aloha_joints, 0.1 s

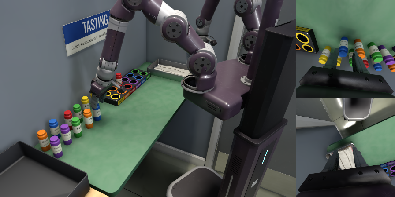R joints -5 31 -7 137 0 19 -5, 361 -162 150, 0 0 -100, -17 98 0, 44. L joints 46 42 -1 122 -76 -7 55, 372 478 108, 31 15 -94, -42 91 1, 44. Torso joints 750. Base. Camera -466 854 706, 66 -52 -54, -61 -79 2
[0.809, 0.740, -0.022, 2.123, -1.319, -0.122, 0.958, 0.46, -0.085, 0.548, -0.121, 2.387, 0.002, 0.325, -0.092, 0.47, 0.750, 0.000, 0.000, 0.000]

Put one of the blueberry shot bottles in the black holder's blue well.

[0.804, 0.742, -0.030, 2.126, -1.327, -0.120, 0.971, 0.46, -0.085, 0.549, -0.121, 2.386, 0.002, 0.325, -0.093, 0.47, 0.750, 0.000, 0.000, 0.000]
